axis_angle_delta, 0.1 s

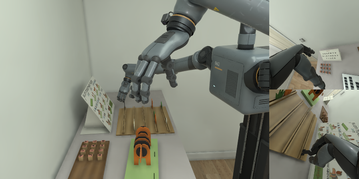R 505 -676 92, 23 -23 -94, 45 89 -11, 18, tips 17 30 123, 25 64 124, 6 64 125, -14 65 121. L 542 333 531, 0 0 -100, -91 -42 0, 96, tips 17 13 122, 29 -106 123, 6 -107 125, -18 -107 121. Base. Camera 674 789 701, -16 -93 -34, -98 19 -4

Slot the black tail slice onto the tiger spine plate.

right position: -0.4 0.1 0.0; rotation: 0.17 -0.97 -0.18 0.2; gripper: 1.8; thumb: 0.0 0.0 0.0; index: 0.0 0.0 0.0; middle: 0.0 0.0 0.0; ring: -0.1 0.0 0.0
left position: -0.2 -0.1 0.1; rotation: 0.21 -0.98 -0.08 0.1
base: 0.0 0.0 0.0
